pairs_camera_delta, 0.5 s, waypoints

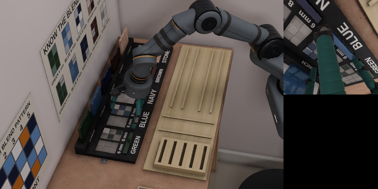R -49 69 1748, -20 65 74, 95 32 -3, 117. Base. Camera 1309, -6 -71 -70

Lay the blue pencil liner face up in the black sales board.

position x=+1 y=+7 z=+7 rotation rx=-0.1 ry=-0.2 rz=+0.1 grip=-3 | base forward=+0 left=+0 turn_left=+0.0
